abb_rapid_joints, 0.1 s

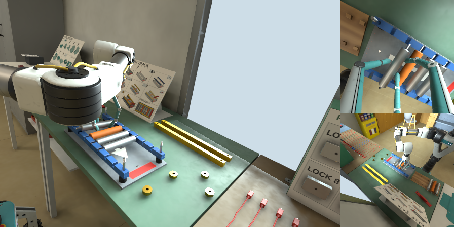R joints 92 53 -81 107 -89 98 -45, 481 -191 60, -3 0 -100, 15 -99 0, 49, tips 0 -31 200, 27 16 200, -26 15 200. Torso joints 282. Base. Camera 210 -890 453, 62 68 -38, 77 -62 16
MoveAbsJ [92.2,53.0,-81.0,106.7,-88.7,98.1,-44.7], vmax, fine, tool0;
g_MoveTo 48.8;
Set_thumb [0.0,-30.5,199.6];
Set_index [27.1,15.8,199.7];
Set_middle [-26.4,15.2,199.6];
Set_torso [281.8];
Set_base [0.0,0.0,0.0];

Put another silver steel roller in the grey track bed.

MoveAbsJ [92.3,53.0,-81.0,106.6,-88.7,98.2,-44.7], vmax, fine, tool0;
g_MoveTo 48.9;
Set_thumb [0.0,-31.2,198.9];
Set_index [26.4,15.6,199.5];
Set_middle [-25.9,15.1,199.5];
Set_base [0.1,-0.1,0.0];
